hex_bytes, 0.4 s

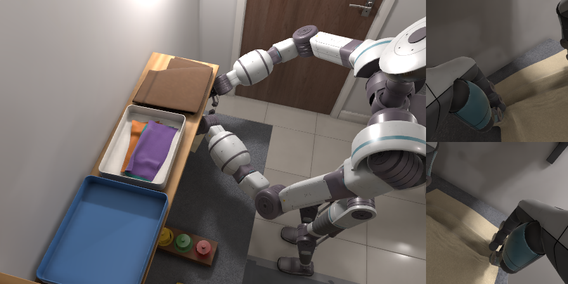R -55 1479 1243, -14 99 -1, -95 -13 27, 0, tips 21 45 153, 31 65 155, 5 64 154. L -107 1474 1063, -12 99 8, 95 14 -27, 0, tips 20 -48 151, 30 -58 153, 7 -55 151. Base. Camera 1522, 3 82 58, 100 -4 0

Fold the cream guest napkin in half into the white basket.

8137E680883F806804C7D80D7717FE7F58BE7FC7FF8DA806800800800800800800FFF800800800800800800800800800800800800
